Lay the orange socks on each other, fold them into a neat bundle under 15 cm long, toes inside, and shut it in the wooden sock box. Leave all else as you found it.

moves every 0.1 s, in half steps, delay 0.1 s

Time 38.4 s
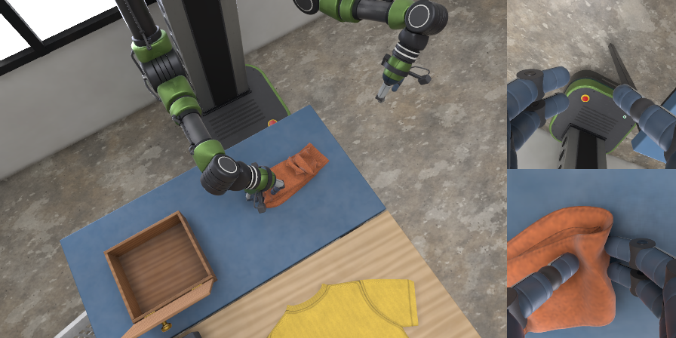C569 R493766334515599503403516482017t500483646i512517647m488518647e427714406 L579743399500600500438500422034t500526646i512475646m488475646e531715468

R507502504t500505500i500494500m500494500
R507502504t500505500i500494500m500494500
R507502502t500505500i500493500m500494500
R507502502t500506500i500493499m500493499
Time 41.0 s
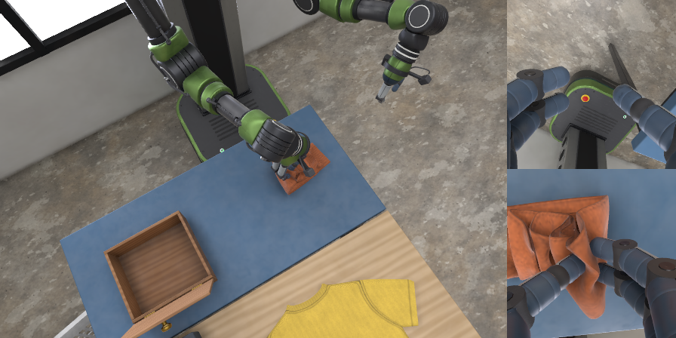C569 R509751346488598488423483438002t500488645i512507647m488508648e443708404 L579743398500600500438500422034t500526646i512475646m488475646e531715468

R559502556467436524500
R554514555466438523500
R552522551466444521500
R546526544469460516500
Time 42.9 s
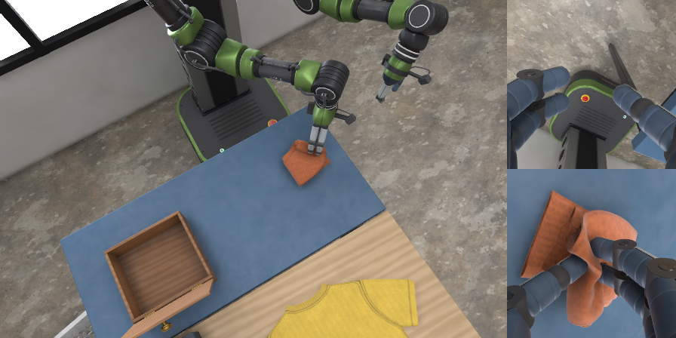C569 R528757363482579441477439425001t500489644i512507647m488507648e455707418 L580743399500600500438500422034t500526646i512475646m488475646e531715468

hold
R500498502t500512496i500490495m500488495
R503496505t500504498i500498497m500497497
R511492512t500491500i500511499m500510499
R519488520t500485501i500517499m500517499
R527482526t500484501i500518500m500518500
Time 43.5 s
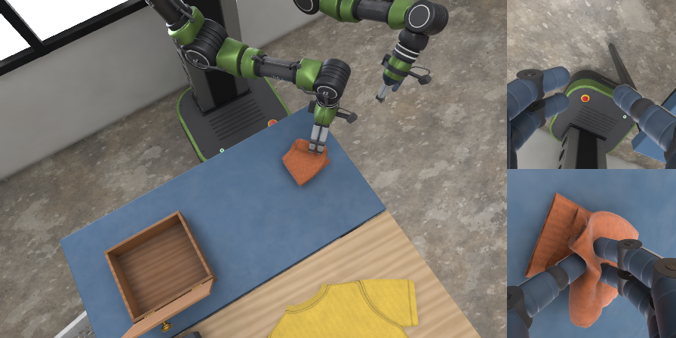C569 R530757364482579441477439425010t500485644i512512646m488512647e456707418 L580743399500600500438500422034t500526646i512475646m488475646e531715468

R529476528502502500500t500490501i500511500m500512500
R519470518513512493500t500497500m500505500
R505468505525524484500i500501500m500501500
R492464492539538474500
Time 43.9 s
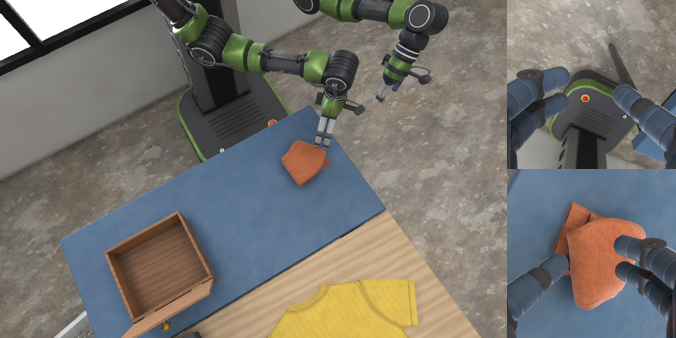C569 R534753369481581445473442423036t500473646i512526646m488526647e460705419 L580743399500600500438500422034t500526646i512475646m488475646e531715468

R481464480548546468500
R460470464555550464500
R445480452555550462500
R435488446549546465500
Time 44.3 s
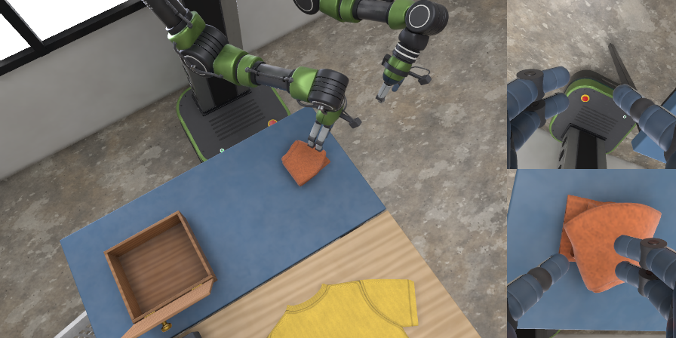C569 R531748365487596475443472422036t500473645i512526646m488526647e457704411 L580743399500600500438500422034t500526646i512475646m488475646e531715468

R441494451540540472500
R459496467527526483500
R478498485
hold
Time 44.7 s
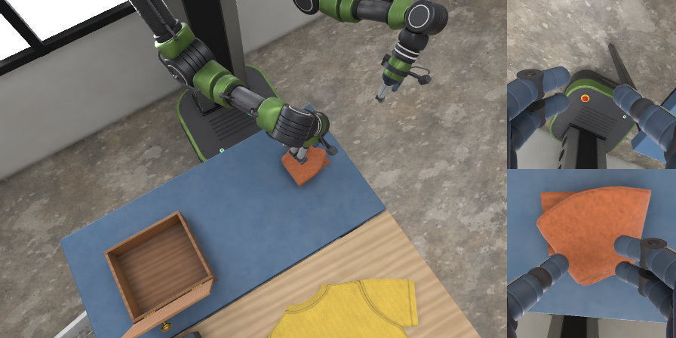C569 R522747358500600500425499434036t500473645i512526646m488526647e447707404 L579743398500600500438500422034t500526646i512475646m488475646e531715468

hold
R498498500500500500500
hold
Rt500497500i500503500m500502500
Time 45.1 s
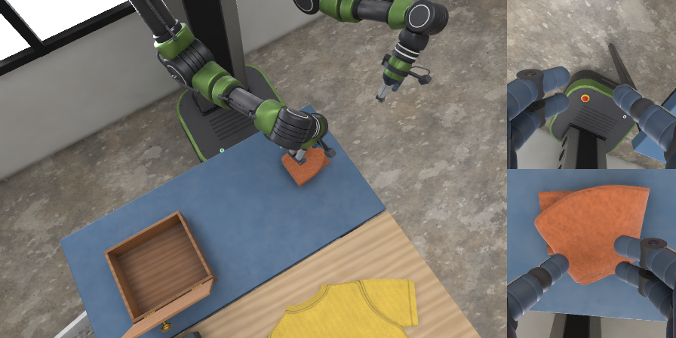C569 R522747358500600500425500434036t500473645i512526646m488526647e447707404 L580743399500600500438500422034t500526646i512475646m488475646e531715468

R496504501t500489500i500511500m500511500
R497512503t500481500i500519500m500519500
R497522505t500475500i500525500m500525500
R496528507t500473500i500527500m500527500
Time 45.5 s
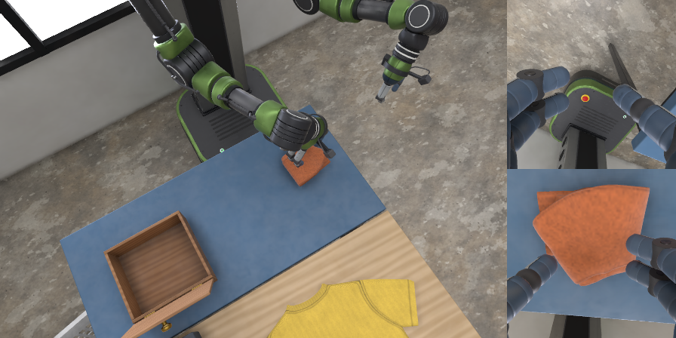C569 R522749358500600500425500434070t500456646i512543647m488543647e446707405 L579743399500600500438500422034t500526646i512475646m488475646e531715468

R495538505t500475500i500525500m500523500
R495546505t500480500i500522499m500522499
R499554502m500515499
R499558502t500492499i500508499
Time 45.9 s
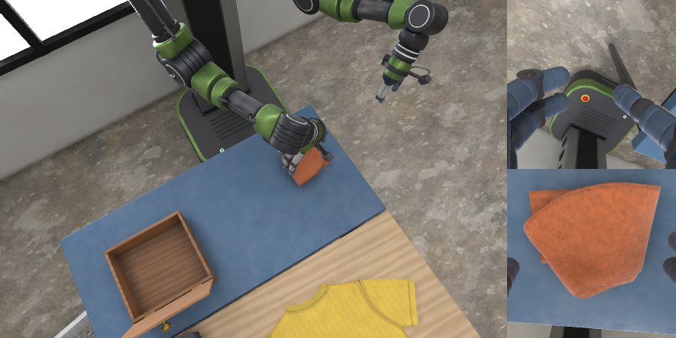C569 R521755358499600500425500434122t500430646i512569647m488569647e446708406 L579743399500600500438500422034t500526646i512475646m488475646e531715468

R498556500
R498548500t500498500
R498536500
R498524500
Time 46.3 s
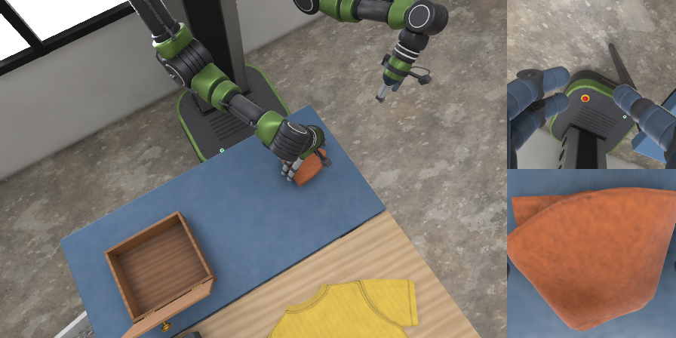C569 R522765358499600500425500434126t500425645i512575646m488574646e445708406 L580743399500600500438500422034t500526646i512475646m488475646e531715468

R499514502
hold
hold
hold
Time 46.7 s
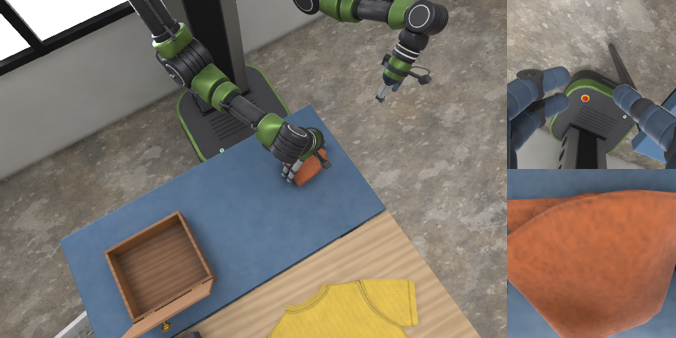C569 R522767359500600500425500434126t500425646i512575646m488574646e445708406 L579743399500600500438500422034t500526646i512475646m488475646e531715468

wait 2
Rt500507500i500492501m500493500
Rt500512500i500487501m500488500
Ri500488500m500488500
Rt500510499i500490499m500489499
Rt500511500i500490500m500489500
